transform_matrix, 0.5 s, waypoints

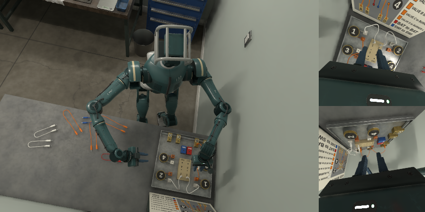R 551 -183 967, 7 82 -57, -100 8 0, 28. L 663 115 1022, 37 -5 -93, -14 -99 0, 30. Base. Camera 740 -279 2203, -39 17 -91, 14 98 12
right matrix: -0.042 -0.997 0.068 0.551 -0.573 0.080 0.816 -0.183 -0.819 -0.005 -0.574 0.967; gripper: 0.028
left matrix: 0.917 -0.140 0.374 0.663 -0.131 -0.990 -0.051 0.115 0.377 -0.002 -0.926 1.022; gripper: 0.030
base: 0.000 0.000 0.000

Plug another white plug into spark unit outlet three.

right matrix: -0.042 -0.997 0.068 0.551 -0.573 0.080 0.815 -0.183 -0.818 -0.005 -0.575 0.967
base: -0.004 -0.010 0.000
